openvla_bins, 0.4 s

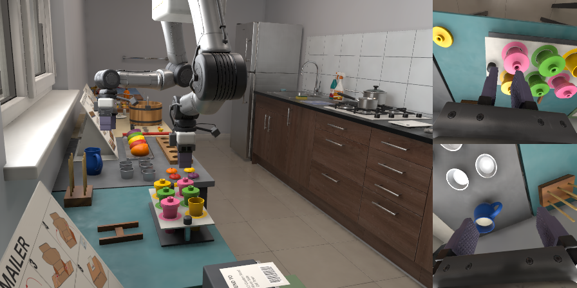R -402 -64 1349, -1 100 9, 13 9 -99, 94. L -99 58 1130, -4 97 24, 20 24 -95, 24. Base. Camera 1262, 4 -97 -24

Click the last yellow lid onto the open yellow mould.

128 128 128 128 128 128 255 112 137 191 128 128 128 81 128 128 128
